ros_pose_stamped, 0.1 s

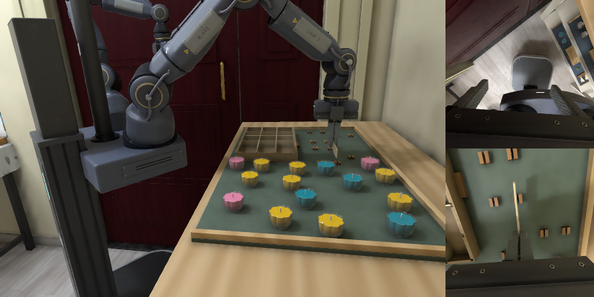R 446 -522 903, 0 0 -100, 61 -79 0, 1. L 308 162 1097, 0 0 -100, 0 -100 0, 110. Base. Camera -286 -938 1166, 59 74 -32, 77 -63 -5
right_pose: {position: {x: 0.4464, y: -0.5224, z: 0.9029}, orientation: {x: -0.946, y: -0.323, z: -0.001, w: 0.000}}
right_gripper: {position: 0.0014}
left_pose: {position: {x: 0.3076, y: 0.1621, z: 1.0967}, orientation: {x: -1.000, y: 0.000, z: 0.001, w: 0.001}}
left_gripper: {position: 0.1100}
base: {forward: 0.0000, left: 0.0000, turn_left: 0.000}

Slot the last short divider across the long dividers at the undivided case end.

right_pose: {position: {x: 0.4318, y: -0.5021, z: 0.9179}, orientation: {x: -0.975, y: -0.222, z: -0.001, w: 0.001}}
right_gripper: {position: 0.0004}
left_pose: {position: {x: 0.3076, y: 0.1620, z: 1.0967}, orientation: {x: -1.000, y: 0.000, z: 0.000, w: 0.000}}
base: {forward: 0.0000, left: 0.0001, turn_left: 0.000}
